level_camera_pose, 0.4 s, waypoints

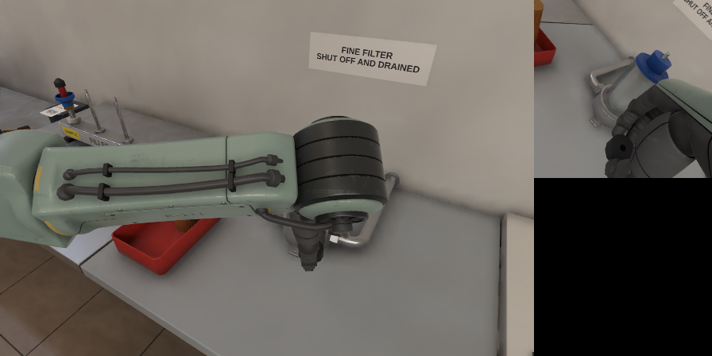R 59 378 337, 1 100 0, 20 -1 98, 28, tips 20 32 148, 31 79 150, 8 79 149, -13 51 68. Camera 504, -1 59 81, 100 2 0
R515595334501600500520499598028t500500500i500500500m500500500r500500500

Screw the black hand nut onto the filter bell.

R515572337500600501494499600013t503532489i498482494m499485494r500500499
